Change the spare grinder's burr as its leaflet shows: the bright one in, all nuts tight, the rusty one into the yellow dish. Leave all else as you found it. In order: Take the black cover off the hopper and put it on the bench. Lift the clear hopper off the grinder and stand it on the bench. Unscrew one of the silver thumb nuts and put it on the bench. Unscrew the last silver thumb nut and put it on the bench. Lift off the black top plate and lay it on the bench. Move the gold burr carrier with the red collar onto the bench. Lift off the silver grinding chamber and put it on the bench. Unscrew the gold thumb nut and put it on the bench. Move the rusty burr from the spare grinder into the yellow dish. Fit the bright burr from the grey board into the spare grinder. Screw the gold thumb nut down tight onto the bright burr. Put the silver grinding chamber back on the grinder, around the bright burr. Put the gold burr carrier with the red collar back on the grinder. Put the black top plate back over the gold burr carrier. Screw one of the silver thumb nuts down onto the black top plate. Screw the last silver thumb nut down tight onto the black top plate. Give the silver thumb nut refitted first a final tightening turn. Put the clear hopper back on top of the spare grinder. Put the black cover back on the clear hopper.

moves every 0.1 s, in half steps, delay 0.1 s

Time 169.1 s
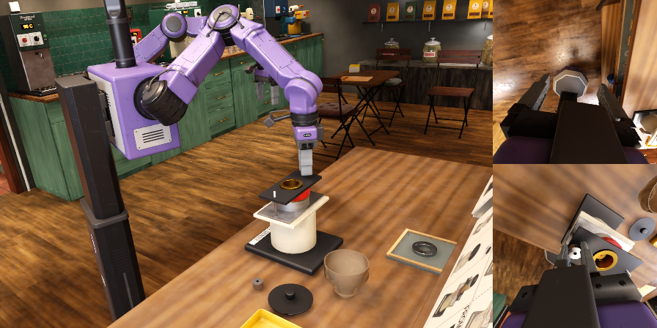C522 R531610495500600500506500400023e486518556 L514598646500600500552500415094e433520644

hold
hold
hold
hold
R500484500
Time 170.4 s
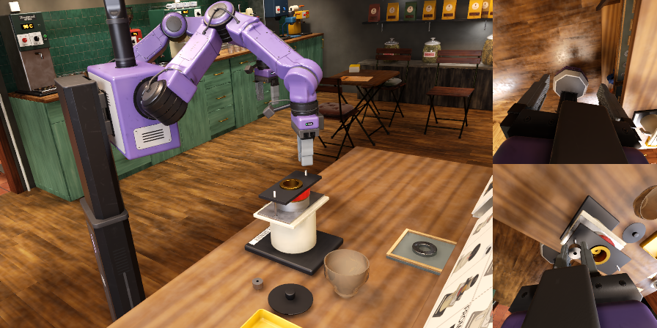C522 R531603496500600500512500401023e483515556 L514598646500600500552500415094e433520644

hold
R482498486500508500500
R464498470500518500500e501496494
R437500447500530500500e505494487
R420500429500538500500e507492479
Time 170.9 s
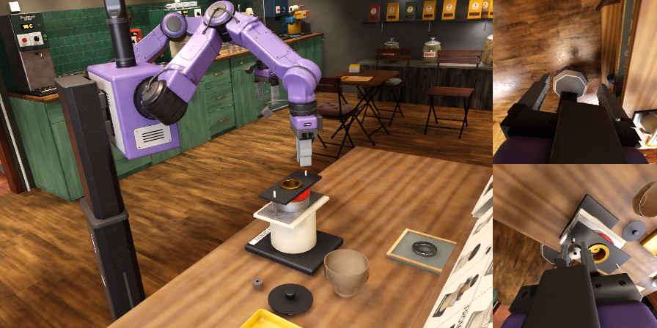C522 R529603494500600500508500400023e483515555 L514598646500600500552500415094e433520644

R404500416500544500500e511488470
R398500410500548500500e516488461
R394502409499548502500e522490453
R394506409499550502500e527494444
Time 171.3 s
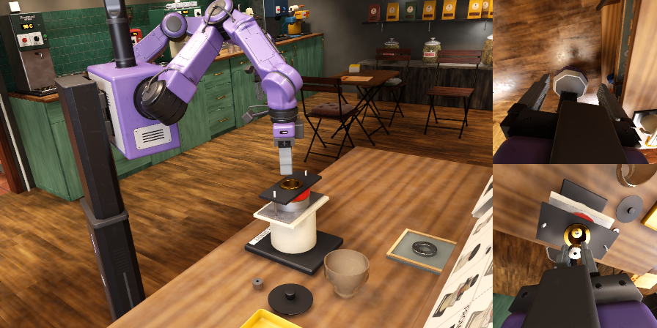C522 R516603482501600501486501401023e485513551 L514598646500600500552500415094e433520644

R396518409499548502500e535498433
R399534413499548502500e541504422
R412564422499540502500e547512410
R425592436499534502500e551526403
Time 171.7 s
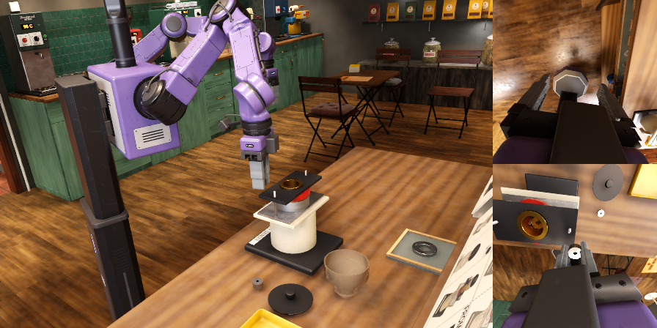C522 R499605467500600501460501408023e490512541 L514598646500600500552500415094e433520644

R443614450497526501500e551536398
R455626461497522501500e548544396
R464632470497516501500e542550393
R470636475498514499500e536558392
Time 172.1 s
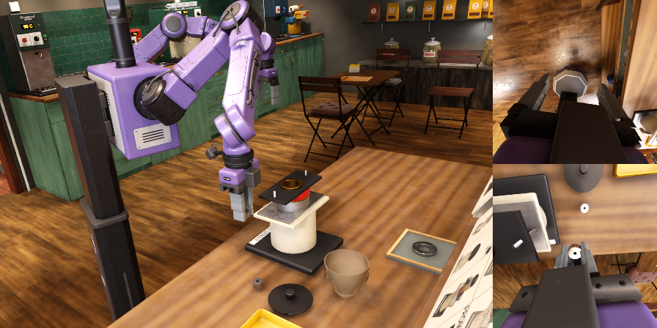C522 R489621458500600501445501416023e498516524 L514598646500600500552500415094e433520644

R474636480498512499500e531564394
R477632483498510499500
R484616487
R490596493498504499500
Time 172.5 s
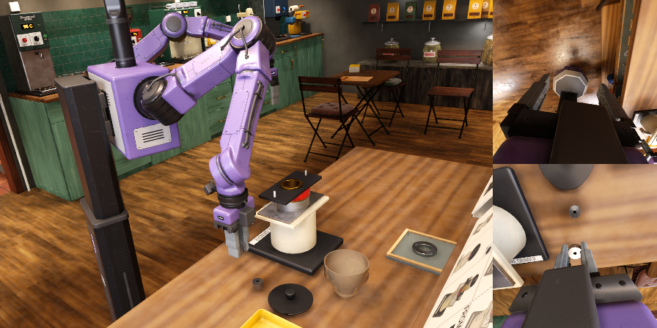C522 R485643454500600501439501421023e503526507 L514598646500600500552500415094e433520644

R495572497
R498550499
R500530500
R500514500500500500500
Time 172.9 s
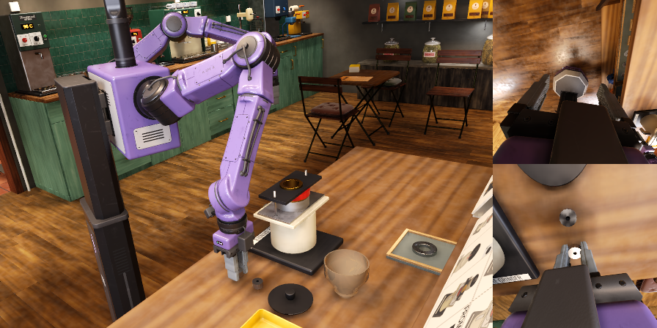C522 R483657453500600500438500422023e504533497 L514598646500600500552500415094e433520644

hold
hold
hold
R499506502500500500514
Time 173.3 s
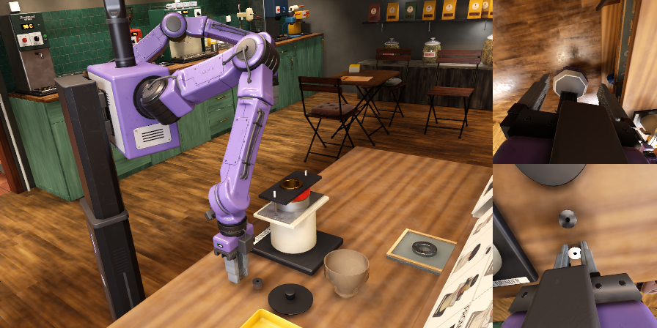C522 R483658453500600500438500422023e504534496 L514598647500600500552500415094e433520644

hold
hold
R501502498
hold
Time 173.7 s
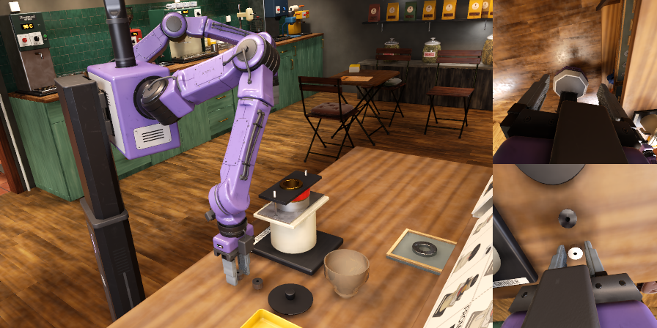C522 R483658453500600500438500422037e504534496 L514598646500600500552500415094e433520644

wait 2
R501480498
R501454498500500500503
R504418502500496500500e496456559
R505390507500492500504e492444579
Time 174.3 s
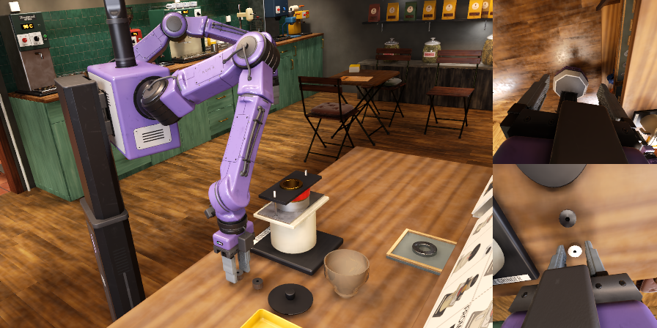C522 R483655453500600500438500422040e504533497 L514598646500600500552500415094e433520644

R511372510500486500500e487438595
R515362515502482501505e477436601
R521360516502476501500e470438604
R524360519502472501506e464444603
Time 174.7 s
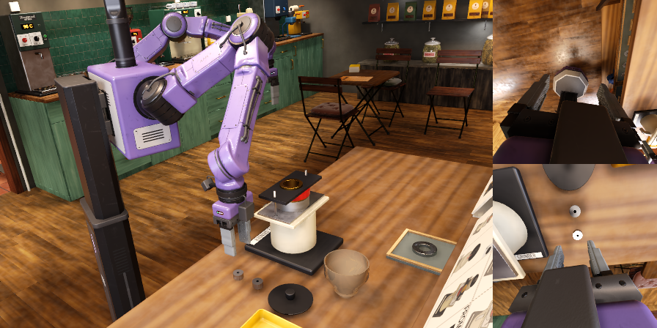C522 R485634454500600500444500417048e502523511 L514598646500600500552500415094e433520644

R526364523502466501500e459450600
R531372527500460500506e456458592
R534398529500454500500e459468578
R538428531500452500505
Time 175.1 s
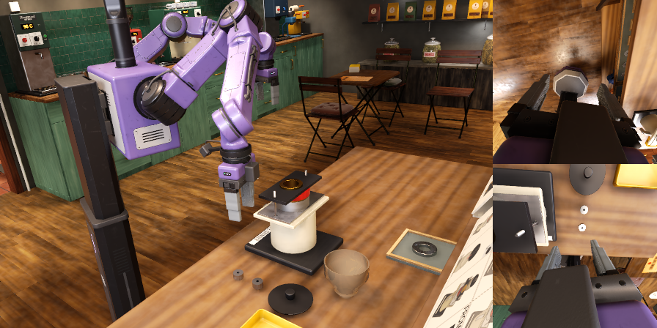C522 R490613458501600500461500408060e496515527 L514598646500600500552500415094e433520644

R541460530502450501500
R541482530502450501505
R541492530502450501500
R541496530500450500505e488498528
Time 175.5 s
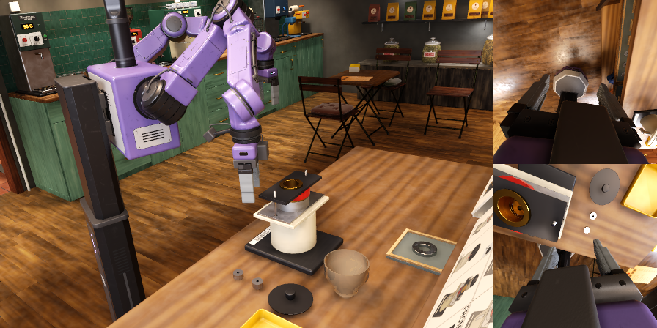C522 R496606463500600500487500401070e491511536 L514598646500600500552500415094e433520644

R540498532500450500500e491500527
R540498532500450500506e491502525
R540498532500450500500
R541498530500452500505
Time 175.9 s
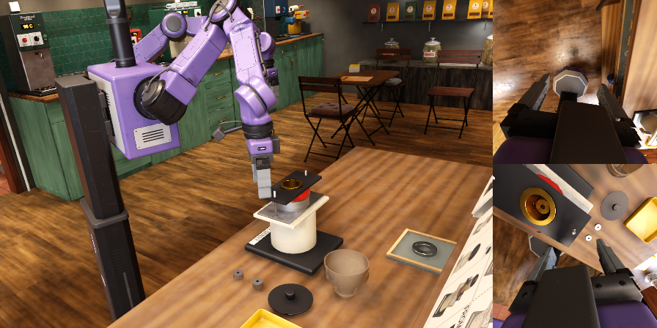C522 R502606468500600500515500401081e489511540 L514598646500600500552500415094e433520644

R541498530500452500500
R540498532500452500505
R540498532500450500500e492500516
R540498532501450498503e492500516
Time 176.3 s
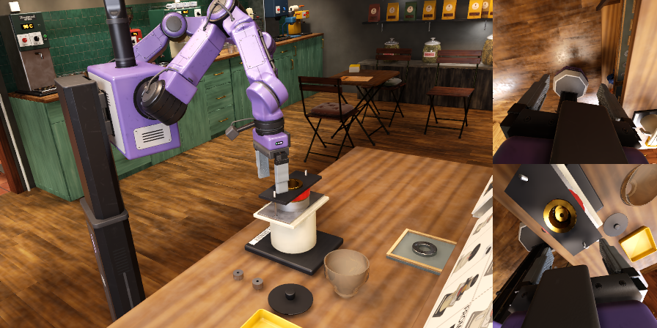C522 R509606473500600500541500409091e487511543 L514598646500600500552500415094e433520644

R540498532501450498500
R541500530500452500500
R537500528500454500500
R534500525500460500500
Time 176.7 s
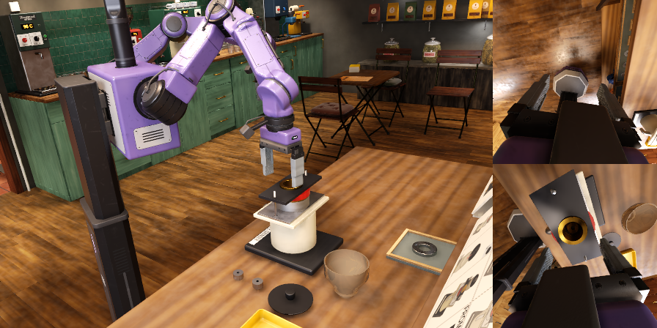C522 R515605478500600500565500424094e486511546 L514598646500600500552500415094e433520644

R526500520501468498500
R519498515501476498500
hold
hold
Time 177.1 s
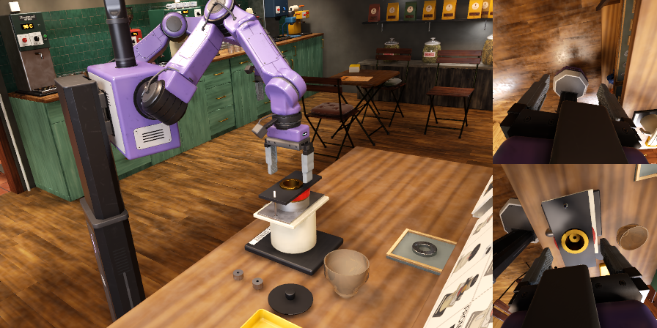C522 R520605481500600500577500436094e485510546 L514598646500600500552500415094e433520644

hold
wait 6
R499518502e512512502
R499534502
R499546502
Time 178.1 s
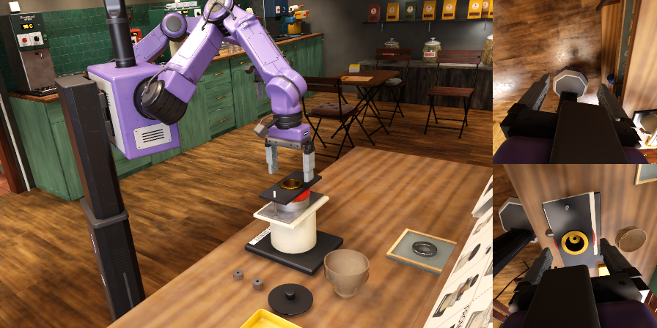C522 R520606481501600500578500438094e485510546 L514598646500600500552500415094e433520644

R500544500
R500532500
R500516500500500500500
hold
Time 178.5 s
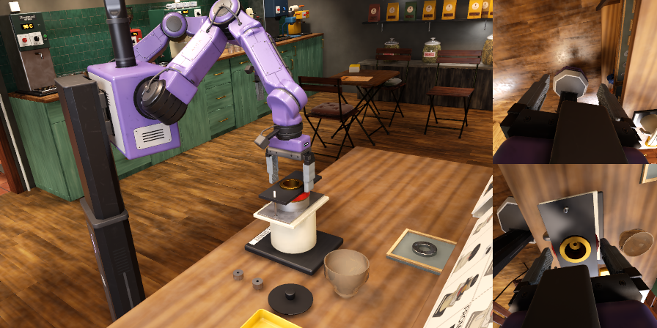C522 R520613481500600500578500438094e488513545 L514598646500600500552500415094e433520644

hold
hold
hold
R500500500500500500460
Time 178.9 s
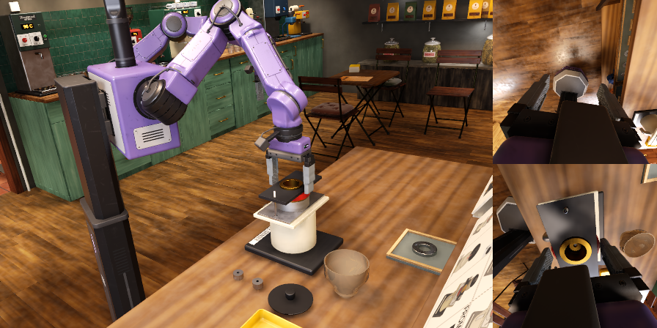C522 R520613482500600500578500438094e489513545 L514598646500600500552500415094e433520644

R498500499500500500460
R498500499500500500460
R498500499500500500490
R500490500500500500490
R500472500500500500490
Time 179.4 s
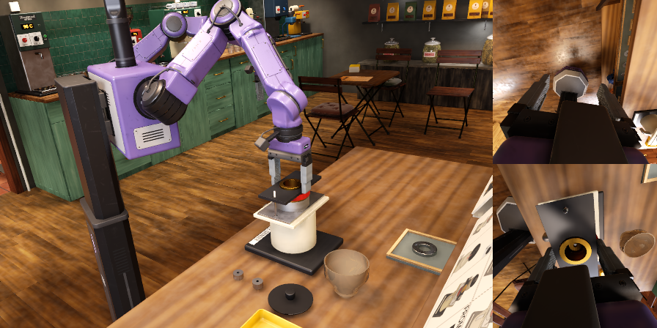C522 R520613482500600500578500438079e489513545 L514598646500600500552500415094e433520644

R500458500
R500452500e479488514
R497460501
hold
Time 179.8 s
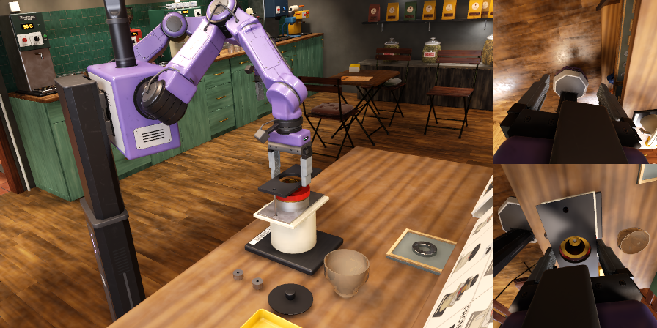C522 R520608481500600500578500438079e486511546 L514598646500600500552500415094e433520644

R500488500
hold
hold
hold
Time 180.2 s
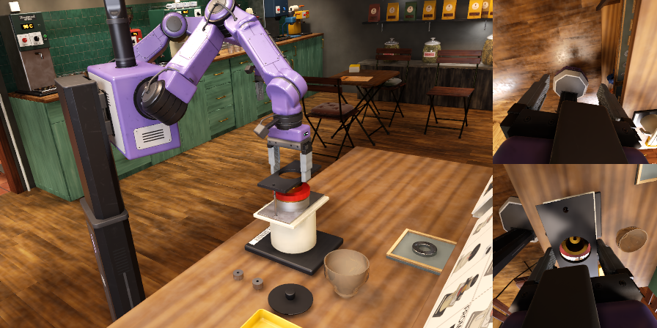C522 R520606481500600500578500438079e485511547 L514598646500600500552500415094e433520644

R506498523
R516498547
R530498581
R540498609
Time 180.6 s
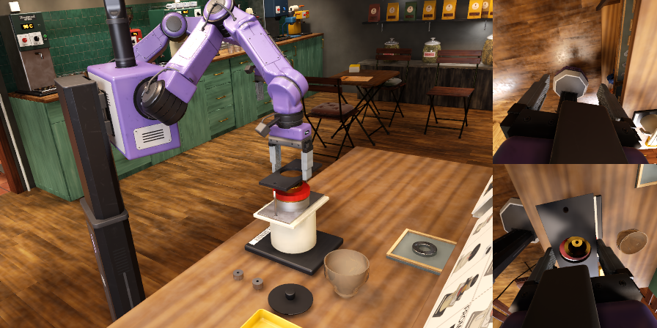C522 R521606485500600500578500438079e484511548 L514598646500600500552500415094e433520644

R546498628e453498550
R548500636e449484532
R548504636e454474510
R549514632e468474492
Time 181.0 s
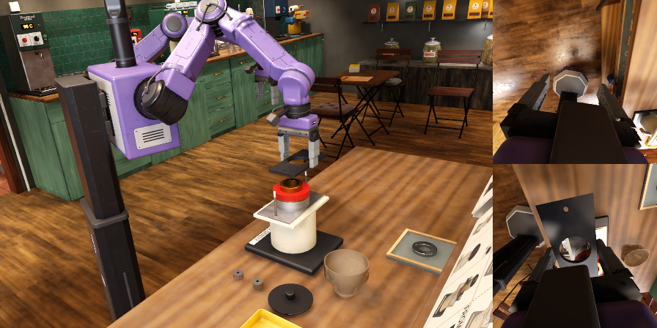C522 R529606505500600500578500437079e478511556 L514598647500600500552500415094e433520644

R544542618e493482478
R538574604e522496471
R531604584e548518478
R524622567e563540492
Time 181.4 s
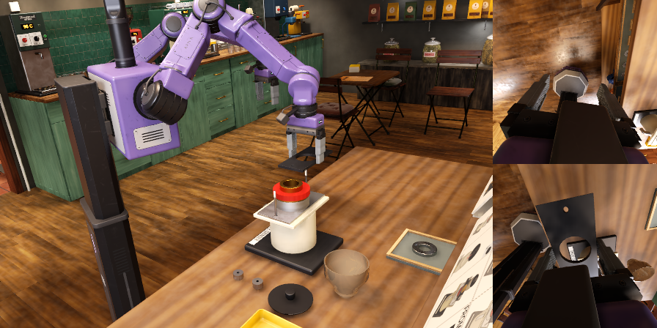C522 R536614524500600500578500438079e475508555 L514598646500600500552500415094e433520644

R520630553e569560502
R514636546e571572508
R513636540e568580508
R510632537
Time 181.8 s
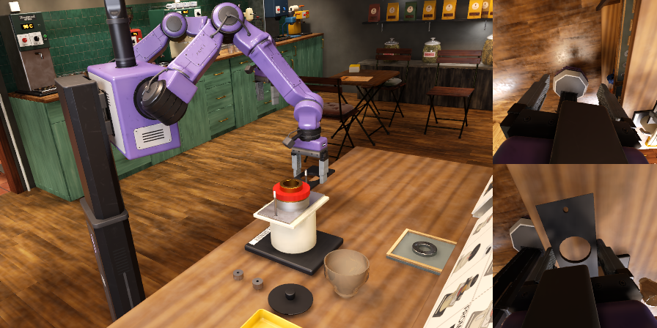C522 R539634533500600500578500438079e485516554 L514598646500600500552500415094e433520644

R508616527
R505598516
R503572506
R499550502
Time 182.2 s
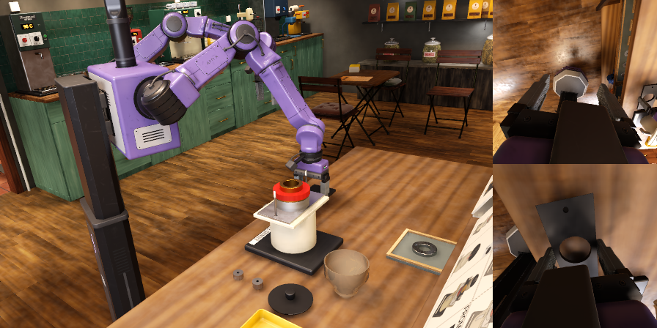C522 R540653537500600500578500438079e495528555 L514598646500600500552500415094e433520644

R498528499
hold
hold
hold
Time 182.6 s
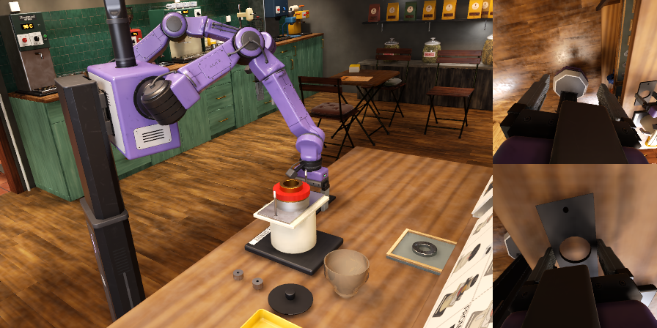C522 R540658537500600500578500438079e498533554 L514598646500600500552500415094e433520644

hold
R500500500500500500515
hold
hold
hold
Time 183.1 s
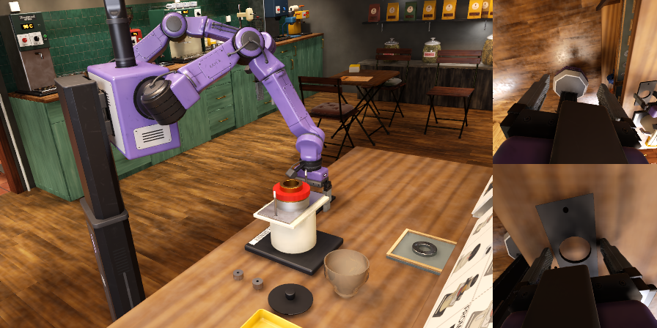C522 R540658537500600500578500438094e498533554 L514598646500600500552500415094e433520644

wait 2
R500488500
R499472497500502500500
R497440489500508500500e473460508
R491410479500518500495
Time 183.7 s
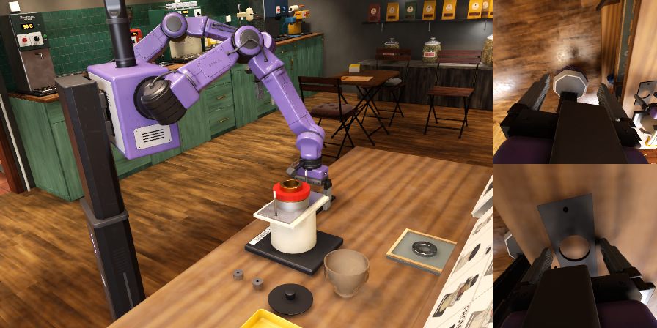C522 R540656537500600500578500437094e497532554 L514598646500600500552500415094e433520644

R487386464500530500500
R481376450500542500497
R478372439499548502500e439426495
R475372435499552502497e436434498
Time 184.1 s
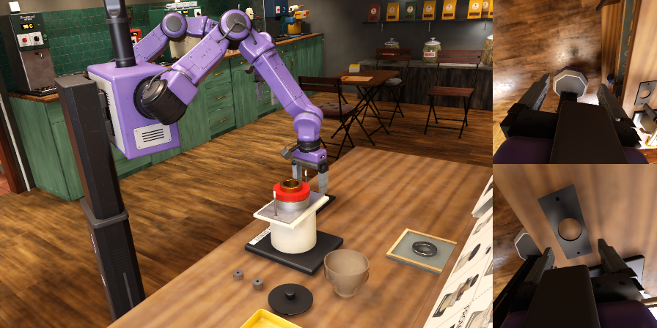C522 R538638531501600500566500425086e490521554 L514598646500600500552500415094e433520644

R473370434499554502500e434440497
R473372434499554502500e437446496
R473380434499554502500e442454494
R473394434499554502496e452464493
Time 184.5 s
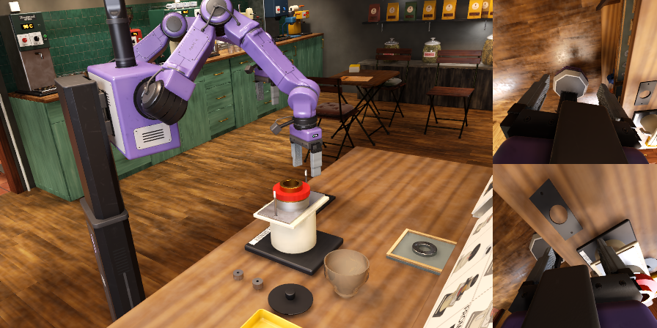C522 R535618521501600500542500409083e480510553 L514598646500600500552500415094e433520644

R473422434502554501500e469476490
R476450433502554501500
R476474433499554502500
R476488433499552502497
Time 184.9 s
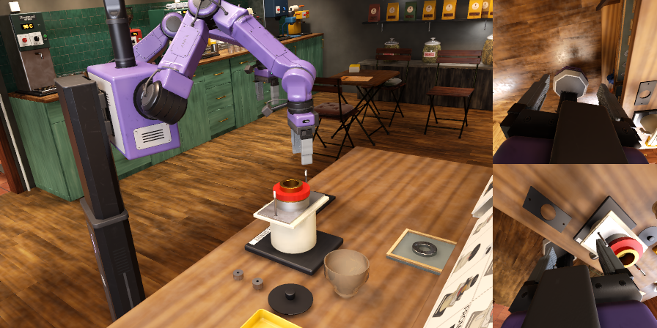C522 R531605510501600501513501401079e473505552 L514598646500600500552500415094e433520644

R475496435499552502500
R475498435500552500500
R475500435500552500500
R475500435500552500500e522504484
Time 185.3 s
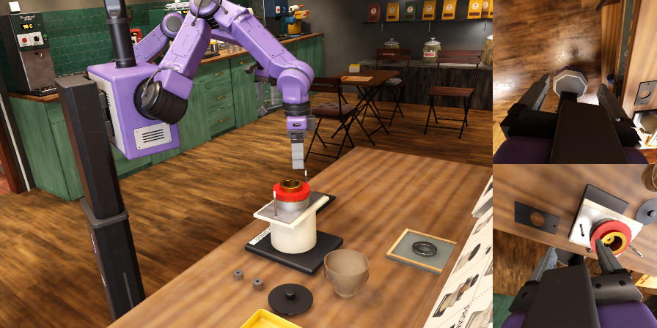C522 R527604500500600501484501401076e475505549 L514598646500600500552500415094e433520644

R475500435500554500500
R475500435499552502496
R476500438499550502500
R480500444497544501500
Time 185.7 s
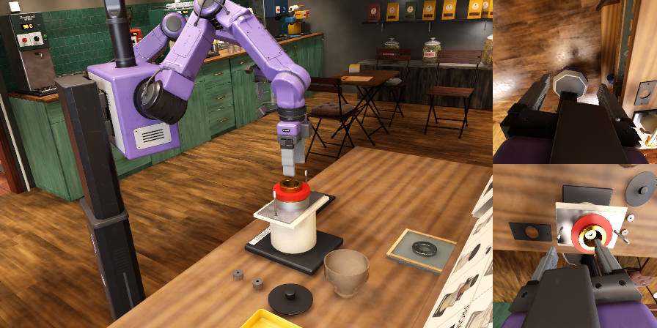C522 R523604489500600501456501410072e479505546 L514598646500600500552500415094e433520644

R483500455498536499500
R487500468498526499500
R491500482500516500500
hold
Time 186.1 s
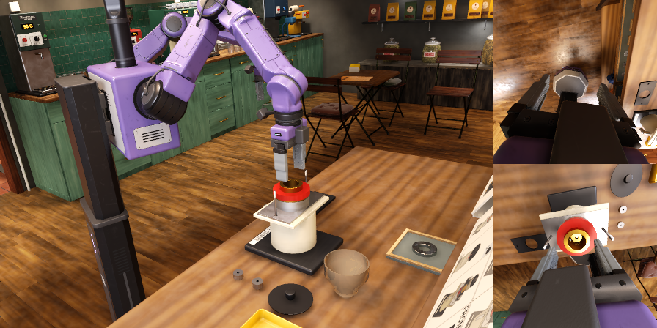C522 R520604482500600500439500421072e481505542 L514598646500600500552500415094e433520644

hold
hold
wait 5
R500516500
R500532500
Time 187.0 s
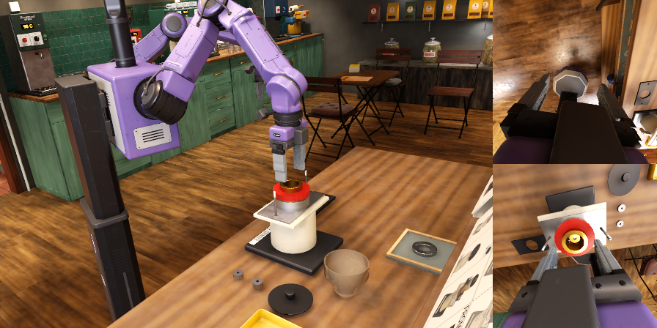C522 R520604481500600500437500422072e482505542 L514598646500600500552500415094e433520644

R500548500e524516492
R500550500e527518492
R500538500
hold
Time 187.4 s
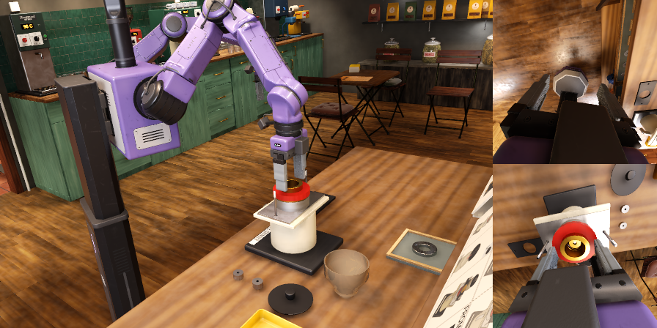C522 R520611481500600500437500422072e485507540 L514598646500600500552500415094e433520644

hold
hold
hold
hold
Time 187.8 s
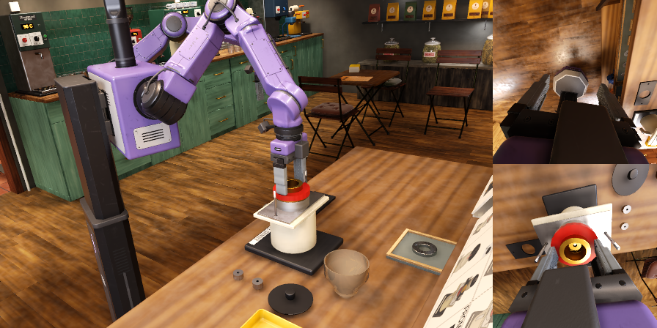C522 R520613482500600500437500422072e486508540 L514598646500600500552500415094e433520644

R500500500500500500460
R500500500500500500460
R500500500500500500460
R498500499500500500490
R500490500500500500490
R500474500500500500490
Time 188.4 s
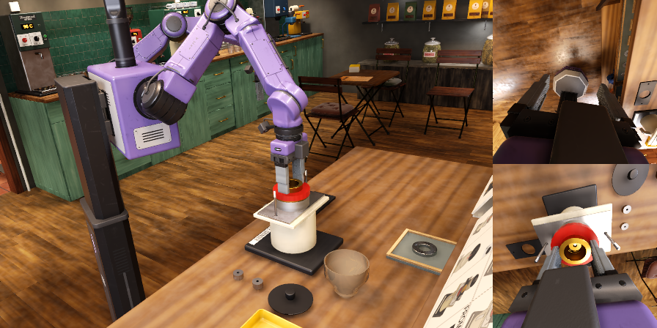C522 R520613482500600500437500422057e486508540 L514598646500600500552500415094e433520644

R500460500
R498452499
R497456501
hold
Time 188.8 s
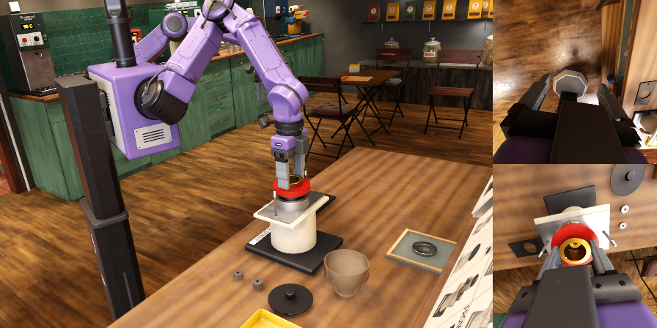C522 R520609481500600501437500422057e484507541 L514598646500600500552500415094e433520644

hold
hold
hold
hold
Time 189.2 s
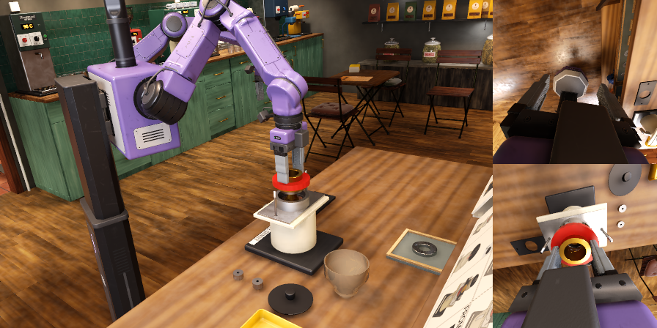C522 R520606481500600500437500422057e483506541 L514598646500600500552500415094e433520644

hold
hold
R496494503
hold
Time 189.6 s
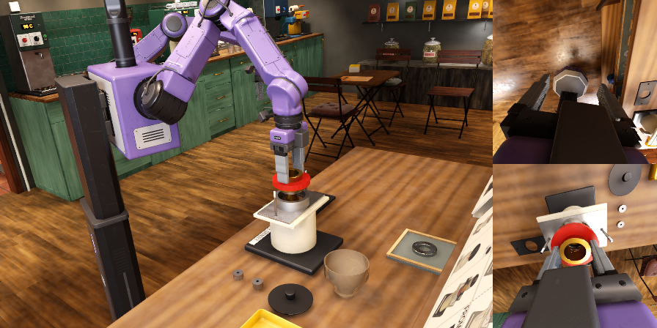C522 R520606481500600500437500422057e483506541 L514598646500600500552500415094e433520644

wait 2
R495474497
R488452489
R472430467e473482499
R453424444
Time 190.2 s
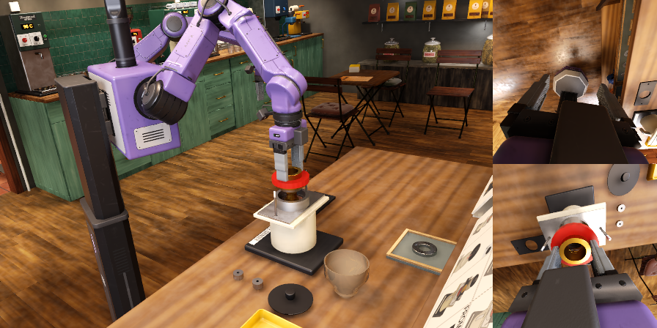C522 R520603481500600500438500422057e481505542 L514598646500600500552500415094e433520644

R434440420
R420466402
R413492394e508486429
R412514393
